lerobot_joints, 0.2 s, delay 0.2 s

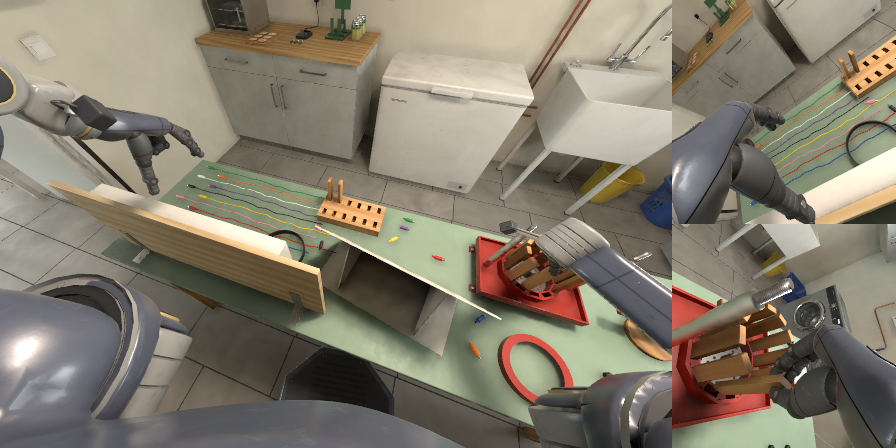R joints 82 76 -101 106 24 -87 65, 420 -491 959, -17 -37 -91, 76 -64 12, 6, tips 15 35 124, 25 56 126, 5 57 125, -10 43 55, -22 41 50. L joints 88 84 -52 107 91 -92 6, 402 380 1172, 0 0 -100, -98 18 0, 96, tips 15 12 123, 23 -106 124, 6 -106 125, -10 -40 66, -21 -39 60. Torso joints 618. Base. Camera 105 11 1470, 58 9 -81, 15 -99 0
{"right_j1.pos": 82.3, "right_j2.pos": 75.6, "right_j3.pos": -101.0, "right_j4.pos": 106.4, "right_j5.pos": 24.1, "right_j6.pos": -86.9, "right_j7.pos": 64.5, "right_grip.pos": 7, "right_thumb_x.pos": 15.4, "right_thumb_y.pos": 35.4, "right_thumb_z.pos": 124.4, "right_index_x.pos": 24.5, "right_index_y.pos": 56.2, "right_index_z.pos": 126.1, "right_middle_x.pos": 5.1, "right_middle_y.pos": 57.1, "right_middle_z.pos": 124.8, "right_ring_x.pos": -10.1, "right_ring_y.pos": 43.3, "right_ring_z.pos": 55.4, "right_little_x.pos": -21.9, "right_little_y.pos": 41.5, "right_little_z.pos": 50.4, "left_j1.pos": 88.5, "left_j2.pos": 84.1, "left_j3.pos": -51.7, "left_j4.pos": 106.6, "left_j5.pos": 91.0, "left_j6.pos": -91.6, "left_j7.pos": 6.3, "left_grip.pos": 100, "left_thumb_x.pos": 15.1, "left_thumb_y.pos": 12.3, "left_thumb_z.pos": 123.0, "left_index_x.pos": 23.2, "left_index_y.pos": -105.6, "left_index_z.pos": 124.3, "left_middle_x.pos": 6.2, "left_middle_y.pos": -106.2, "left_middle_z.pos": 125.3, "left_ring_x.pos": -9.8, "left_ring_y.pos": -40.3, "left_ring_z.pos": 65.9, "left_little_x.pos": -21.4, "left_little_y.pos": -39.3, "left_little_z.pos": 59.7, "t1.pos": 618.1, "forward.pos": 0.0, "left.pos": 0.0, "turn_left.pos": 0.0}

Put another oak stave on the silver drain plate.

{"right_j1.pos": 82.1, "right_j2.pos": 75.6, "right_j3.pos": -99.8, "right_j4.pos": 105.3, "right_j5.pos": 26.6, "right_j6.pos": -86.4, "right_j7.pos": 63.0, "right_grip.pos": 0, "right_thumb_x.pos": 18.9, "right_thumb_y.pos": 61.2, "right_thumb_z.pos": 113.5, "right_index_x.pos": 21.0, "right_index_y.pos": 42.1, "right_index_z.pos": 120.0, "right_middle_x.pos": 5.0, "right_middle_y.pos": 46.7, "right_middle_z.pos": 119.2, "right_ring_x.pos": -10.3, "right_ring_y.pos": 43.6, "right_ring_z.pos": 55.2, "right_little_x.pos": -21.2, "right_little_y.pos": 40.7, "right_little_z.pos": 51.0, "left_j1.pos": 88.5, "left_j2.pos": 84.1, "left_j3.pos": -51.7, "left_j4.pos": 106.6, "left_j5.pos": 91.0, "left_j6.pos": -91.6, "left_j7.pos": 6.3, "left_grip.pos": 100, "left_thumb_x.pos": 15.0, "left_thumb_y.pos": 12.0, "left_thumb_z.pos": 123.1, "left_index_x.pos": 23.1, "left_index_y.pos": -105.7, "left_index_z.pos": 124.2, "left_middle_x.pos": 6.2, "left_middle_y.pos": -106.2, "left_middle_z.pos": 125.3, "left_ring_x.pos": -9.8, "left_ring_y.pos": -40.4, "left_ring_z.pos": 65.9, "left_little_x.pos": -21.2, "left_little_y.pos": -39.4, "left_little_z.pos": 59.6, "t1.pos": 618.1, "forward.pos": 0.0, "left.pos": -0.1, "turn_left.pos": 0.0}
